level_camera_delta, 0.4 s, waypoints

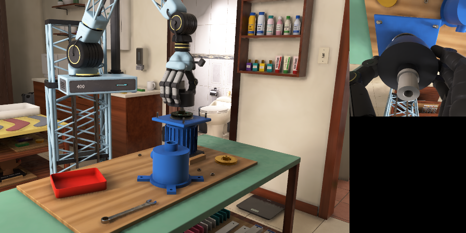R 29 183 1243, 0 100 0, -66 0 -75, 100, tips 0 -63 176, 30 52 178, 0 61 178, -30 53 178. Base. Camera 1240, 0 21 98, 100 -2 0

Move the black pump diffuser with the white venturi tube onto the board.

R422492462501473500485t500522499i500486499m500486500r500487499 B500500500
